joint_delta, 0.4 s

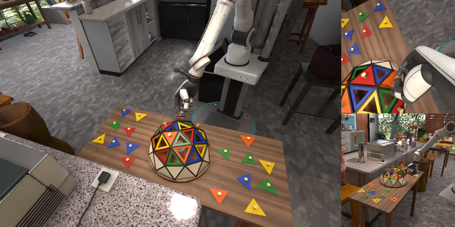R joints 6 25 114 -21 24 133, 687 -63 134, 66 35 -66, -30 -68 -67, 1, tips 25 49 154, 26 80 157, 9 63 91, -14 60 81, -31 58 74. Torso joints 541. Base. Camera 1237 294 789, -56 -44 -70, -58 81 -4

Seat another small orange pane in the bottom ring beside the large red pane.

R505508513544436486499t500503499i501496498m500500500r500500500l501500500
